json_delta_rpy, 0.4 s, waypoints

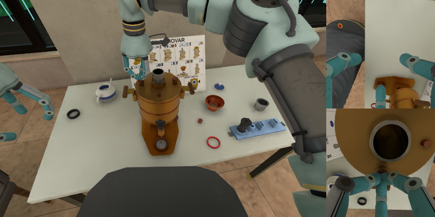R 536 72 268, 2 1 -100, -95 32 -2, 0, tips 0 -6 144, 4 3 143, -6 5 144. L 313 309 309, 0 0 -100, 70 72 0, 68, tips 0 42 146, 36 -21 146, -36 -21 147. Base. Camera 101 1 572, 68 -1 -74, -2 -100 0

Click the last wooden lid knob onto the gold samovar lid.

{"right": {"position": {"x": -1.9, "y": 0.0, "z": -5.8}, "rotation": {"roll": -0.4, "pitch": 1.1, "yaw": 0.2}, "grip": 0.12, "thumb": {"thumb_x": 0.0, "thumb_y": 17.7, "thumb_z": -11.3}, "index": {"index_x": -21.5, "index_y": -12.4, "index_z": -18.1}, "middle": {"middle_x": 22.7, "middle_y": -14.4, "middle_z": -18.3}}, "left": {"position": {"x": 1.0, "y": 0.0, "z": 0.0}, "rotation": {"roll": 0.1, "pitch": 0.1, "yaw": 0.0}, "thumb": {"thumb_x": 0.0, "thumb_y": -0.2, "thumb_z": 0.0}, "index": {"index_x": 0.5, "index_y": -0.1, "index_z": 0.0}, "middle": {"middle_x": -0.6, "middle_y": -0.1, "middle_z": 0.0}}, "base": {"forward": 0.1, "left": 0.2, "turn_left": 0.0}}
